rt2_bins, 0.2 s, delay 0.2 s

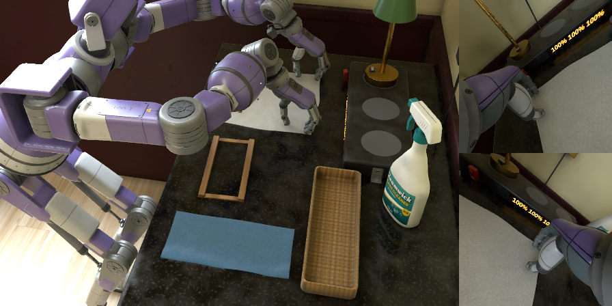R 607 88 15, 0 0 -100, 100 2 0, 38, tips 15 21 124, 21 73 125, 4 73 125, -12 74 122. L 602 317 15, 0 0 -100, -100 -3 0, 38, tips 15 -20 124, 20 -73 125, 4 -74 125, -12 -74 122. Base. Camera 710 -1048 909, -18 73 -66, 97 24 0

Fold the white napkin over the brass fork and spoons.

0 128 128 127 128 128 128 153 129 127 129 128 128 129 128 129 129 128 128 128 128 128 128 128 128 128 154 129 128 128 128 128 128 128 128 128 128 128 128 128 128 128
